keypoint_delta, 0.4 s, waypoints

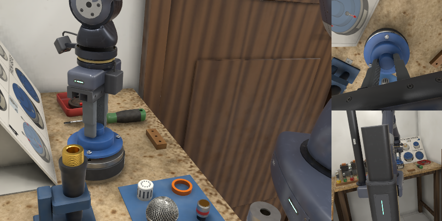R -100 298 540, 1 100 0, 30 0 96, 29. Camera 392, 5 42 90, 99 -11 0

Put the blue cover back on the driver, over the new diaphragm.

R500503499500501505498501496
